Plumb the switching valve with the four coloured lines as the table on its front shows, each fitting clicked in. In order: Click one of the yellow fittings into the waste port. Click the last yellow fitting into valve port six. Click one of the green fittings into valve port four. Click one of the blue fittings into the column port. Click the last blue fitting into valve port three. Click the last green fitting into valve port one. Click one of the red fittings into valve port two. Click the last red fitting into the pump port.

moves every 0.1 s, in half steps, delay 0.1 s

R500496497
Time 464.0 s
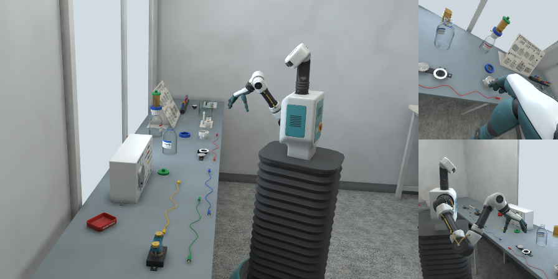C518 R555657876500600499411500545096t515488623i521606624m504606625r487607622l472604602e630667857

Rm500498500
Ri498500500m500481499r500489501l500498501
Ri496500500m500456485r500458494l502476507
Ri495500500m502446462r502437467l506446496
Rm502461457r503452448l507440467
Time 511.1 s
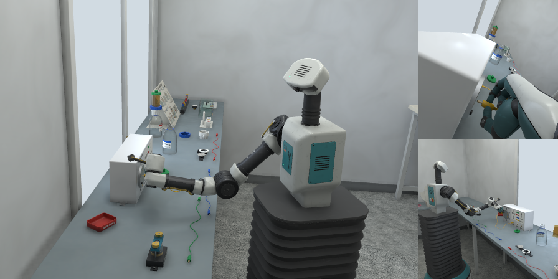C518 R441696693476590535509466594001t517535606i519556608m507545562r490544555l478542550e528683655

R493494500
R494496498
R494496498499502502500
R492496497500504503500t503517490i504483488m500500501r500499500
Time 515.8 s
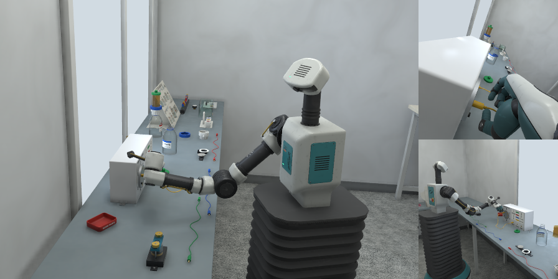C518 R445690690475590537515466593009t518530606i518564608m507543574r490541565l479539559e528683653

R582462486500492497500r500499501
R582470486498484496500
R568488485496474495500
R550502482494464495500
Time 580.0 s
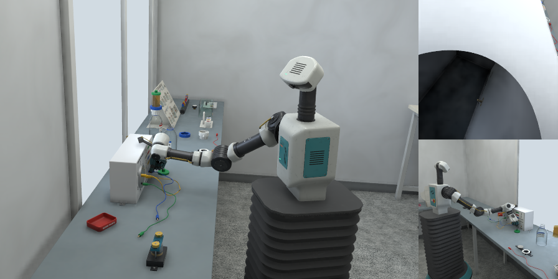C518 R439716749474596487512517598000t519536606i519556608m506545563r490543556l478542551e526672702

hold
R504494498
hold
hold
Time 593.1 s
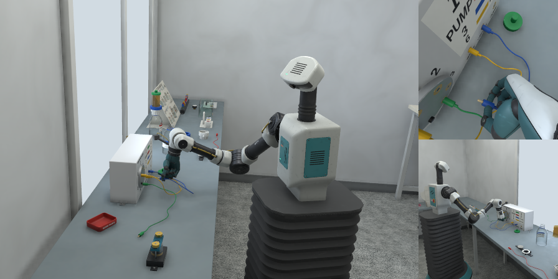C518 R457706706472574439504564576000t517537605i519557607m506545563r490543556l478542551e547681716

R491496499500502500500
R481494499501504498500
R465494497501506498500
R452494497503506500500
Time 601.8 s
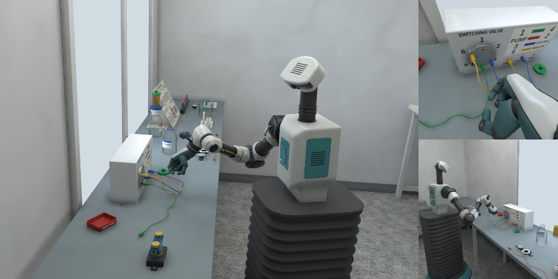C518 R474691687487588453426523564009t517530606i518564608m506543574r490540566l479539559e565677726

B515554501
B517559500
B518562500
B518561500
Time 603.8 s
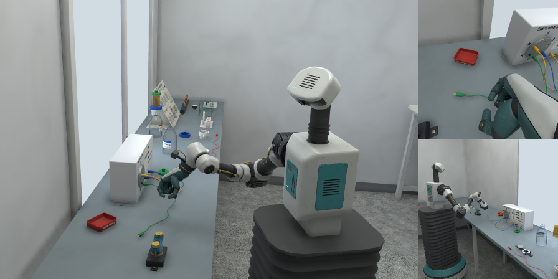C518 R468691629487588454426522564009t517530606i518564608m506543574r490540566l479539559e560677668

R491506496504496501500t500496500i500504500
R479516495509492504500
R460532493517486507500
R447546491523482509500
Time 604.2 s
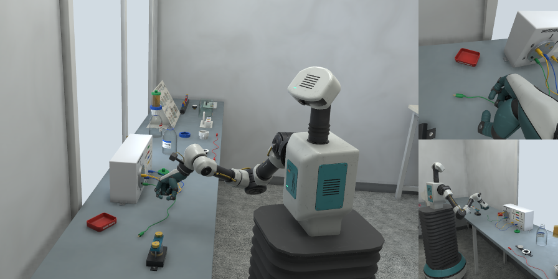C518 R466693629487589457424519562014t517527606i518567608m506543574r490540566l479539559e559681663

R441556489526478509500
R444554489527478510500
R456542493521482508500
R469528495515488506500
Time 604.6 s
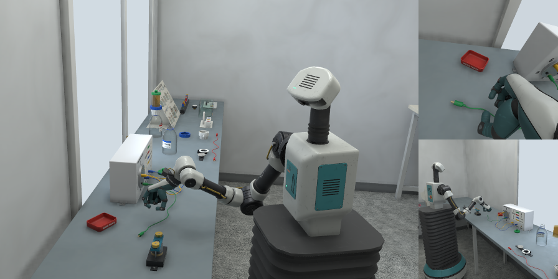C518 R453705628487595471414504551014t517526606i518568608m506544574r490540566l479539559e553695639

R484512498
R497502498503498502500
hold
hold
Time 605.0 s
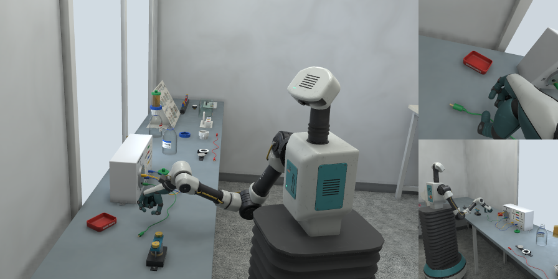C518 R451707628486596474412501548014t517526606i518568608m506544574r490540566l479539559e552695636

hold
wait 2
R504496501
hold
hold
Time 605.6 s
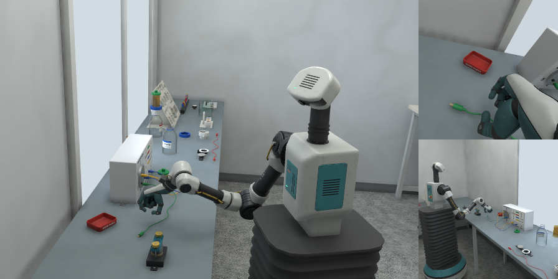C518 R451707628486596474412500548014t517526606i518568608m506544574r490540566l479539559e553695636

hold
R497506488
R492516477500496500500
R482532460502494501500
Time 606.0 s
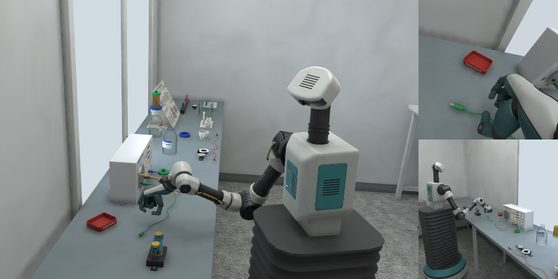C518 R451708627486596474412501548014t517526606i518568608m506544574r490540566l479539559e553696636

R478544449502492501500
R477554443500492500500
R481552451500492500500
R486544468
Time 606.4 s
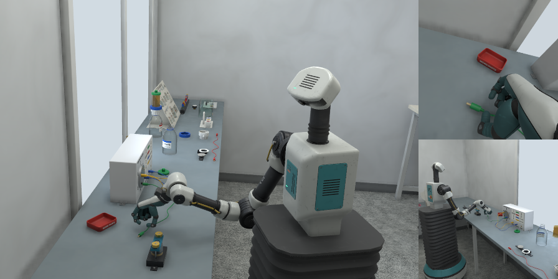C518 R447718617488596474410501543014t517526606i518568608m506544574r490540566l479539559e551698624

R495532484
R499520494
R502512497
hold
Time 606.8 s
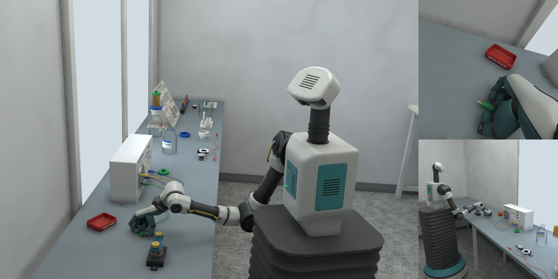C518 R445725614488596474409500542014t517526606i518568608m506544574r490540566l479539559e552699618

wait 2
Rt500505500i500495500
hold
Ri500495500
Ri501495500
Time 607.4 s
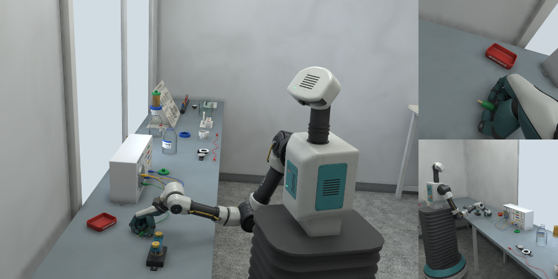C518 R445725614488596474409500542009t518530606i518564608m506543574r490540566l479539559e552699618

Ri501495500
R501498498t500502500i501495500
Rt500503500i500495500
Rt500504500i500495500
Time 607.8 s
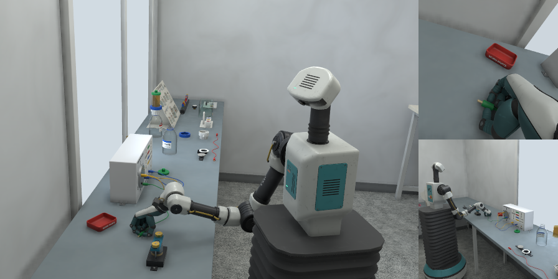C518 R445725614488596474409500542003t518532606i519558608m506543574r490540566l479539559e552699618

Rt501510495i502490494m500500499r500500499l500501499
Rt503521487i505481485m500500497r500500497l500500498
Rt503525483i505478481m500500497l501500497
Rt503520488i504481486m500500497r500500497l501501497
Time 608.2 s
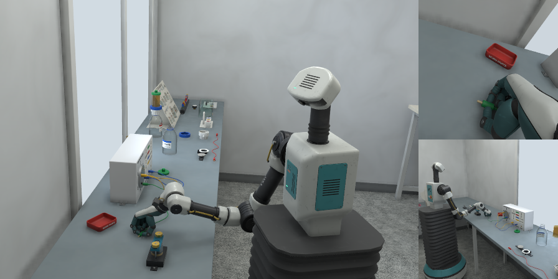C518 R445725614488596474409500542000t518535605i519556607m506544572r490540564l479539558e552699618

R501498498t502515492i503485490m500500497r500500497l501501497
Rt501511494i502488493m500500497r500500497
Rm500500497r500500497l500500498
Rt502511494m500500497r500501497l500500498
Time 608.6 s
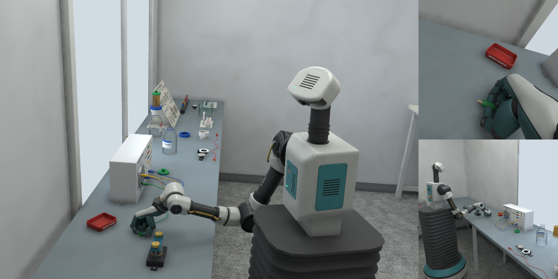C518 R445725614488596474409500542000t517535605i520556607m507544568r490540560l479540554e552699618

Rt502513493i501487491m500500497l500500498
Rt503516491i501484489m500500497r500501498l500501498
Rt503519489i503482487m500501498
Rt504521486i505480485m500501498r499501499l500501499
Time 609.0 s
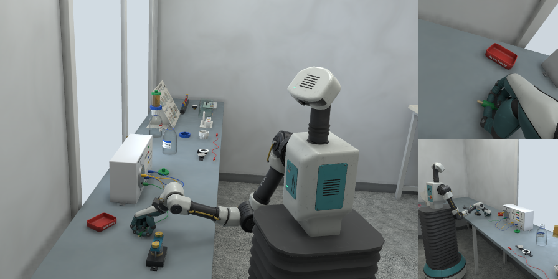C518 R445725614488596474409500542000t517535605i519556607m507544564r490541557l479540552e552699618

Rt504524483i505477482m500501499l500501499
R501496498t504523484i506478483m500501499r499501499
R503490500t503519488i505481486m500501498r500501498l500501499
R503482500t502515492i503484490l500501499
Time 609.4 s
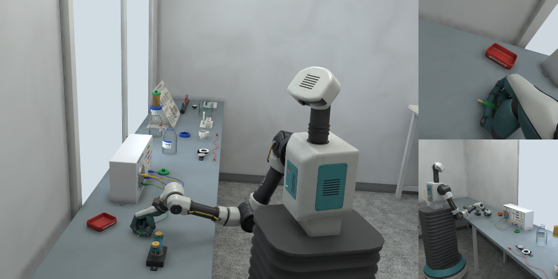C518 R445725614488596474409500542000t518536605i519556607m507545562r490542556l478542551e551699618

R506466512502504501500t501511495i502488493r500501499
R510454527502512501500
R517448552503522502500t502511494i501488492m500500501
R523448574504532501500
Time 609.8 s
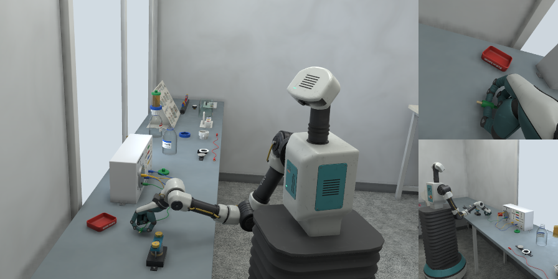C518 R446720617487596475411500545001t517535606i522556607m507546561r490543555l478543550e551699620

R527448592506538502500
R530448598506542502500
R532448602508542503500r500500501l500499501
R529448603509544501500t502513492i503487491m500499501
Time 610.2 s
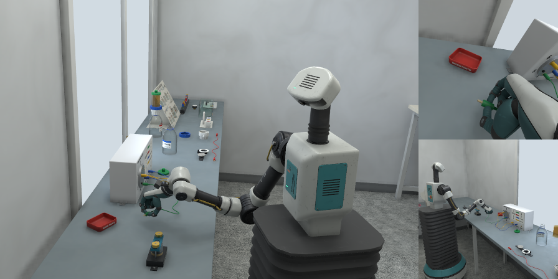C518 R451709637479596483427496568001t518535606i519556607m507546562r490543555l478543550e553696636

R530450601507544500500t502516490i504484489
R529450603507544500500t502519488i504482487l501500500
R529450603507544500500
R529450603506544502500t502515492i503486491m500501499r500501499
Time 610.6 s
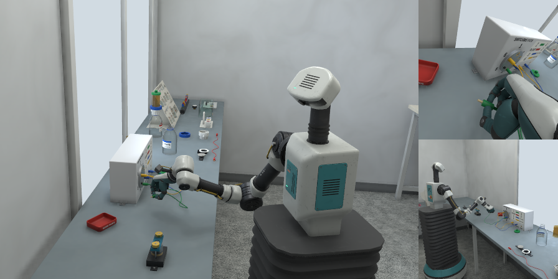C518 R456700658475597495451492587000t518535605i519556607m507545563r490543556l478542551e554688652

R528450600508542503500t502513493i503487492
R528450600509542501500t501511494i502488493
R527450602507544500500
R526452600507544500500
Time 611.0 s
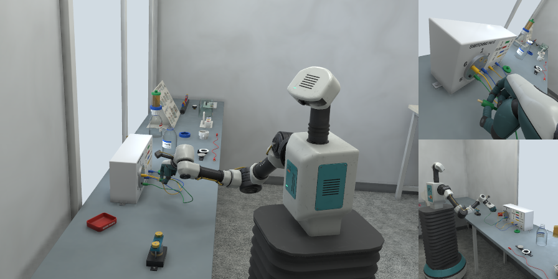C518 R461692677473596505474488596001t518535605i519556607m507546562r490544555l478542550e554679664

R515466588506538502500
R502486571504530501500
R483510547504520501500t503513492i500487491m500499501r500499500
R470526528503512500500
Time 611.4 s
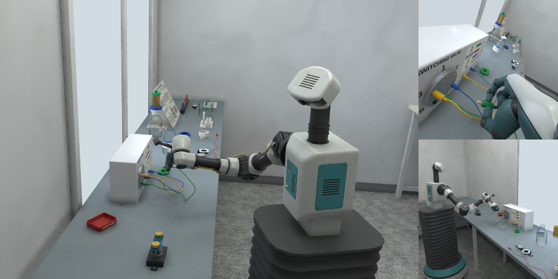C518 R464685696475596515501484599001t517535605i521556607m507546562r490544555l478542550e552670671

R469530509t503516490i501484489
R476524502t503519488i503482487
R488512499
R498502499502500501500t502514492i502485491m500501499r499501499
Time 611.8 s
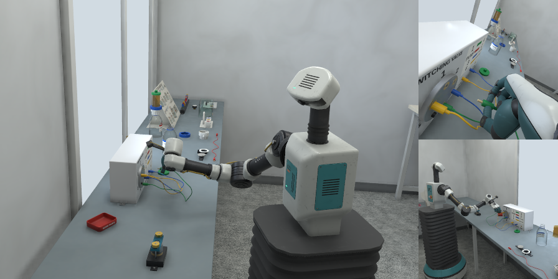C518 R457692700477596518506483598000t518535605i519556607m507545563r490543556l478542550e544676661

Rt502511494i502488493
hold
hold
hold
